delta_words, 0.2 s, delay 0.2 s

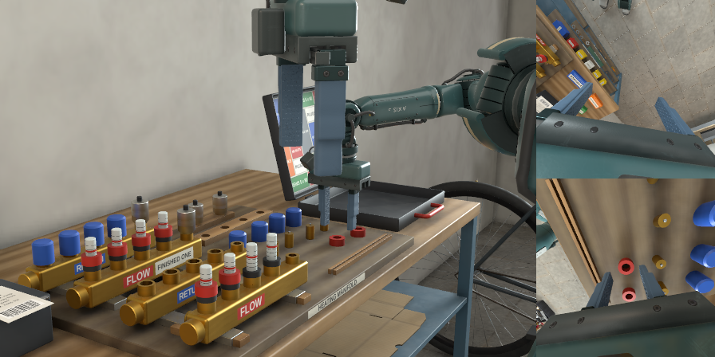R 135 415 1358, 0 100 0, -84 0 55, 47. L 33 118 607, 0 100 0, 20 0 -98, 110. Base. Camera 480, 0 24 97, 100 0 0

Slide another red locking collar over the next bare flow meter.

R left 2 down 31 tipaway 0 close 8 L right 0
